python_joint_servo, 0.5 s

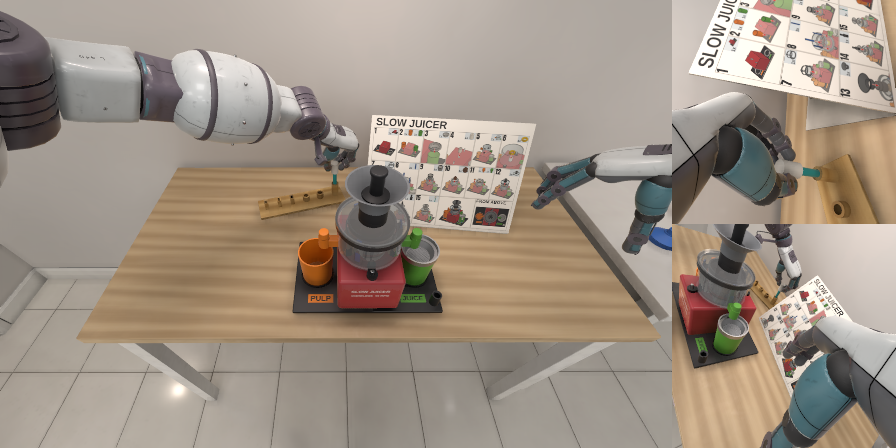R joints 122 95 -96 122 101 -56 -16, 543 -433 275, -1 0 -100, 76 65 0, 119, tips 22 -14 152, 34 129 153, 9 130 154. L joints 121 23 -119 80 73 -28 6, 903 4 128, 33 20 -92, -50 87 1, 15, tips 22 -40 154, 34 -77 155, 9 -74 155. Torso joints 464. Base. Head 0 48. Camera 203 0 642, 67 0 -74, 0 -100 0
right.servo_j([2.135, 1.656, -1.673, 2.122, 1.755, -0.983, -0.284])
right.gripper.move(0.119)
right.move_thumb(0.022, -0.014, 0.152)
right.move_index(0.034, 0.129, 0.153)
right.move_middle(0.009, 0.130, 0.154)
left.servo_j([2.116, 0.401, -2.082, 1.389, 1.275, -0.483, 0.100])
left.gripper.move(0.015)
left.move_thumb(0.022, -0.040, 0.154)
left.move_index(0.034, -0.077, 0.155)
left.move_middle(0.009, -0.074, 0.155)
torso.move(0.464)
base.move(0.000, 0.000, 0.000)
head.move(-0.001, 0.837)

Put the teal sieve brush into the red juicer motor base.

right.servo_j([2.135, 1.656, -1.673, 2.123, 1.755, -0.983, -0.284])
left.servo_j([2.127, 0.405, -2.076, 1.398, 1.286, -0.493, 0.092])
left.gripper.move(0.000)
left.move_thumb(0.023, -0.052, 0.150)
left.move_index(0.033, -0.070, 0.153)
left.move_middle(0.009, -0.069, 0.152)
head.move(0.000, 0.836)
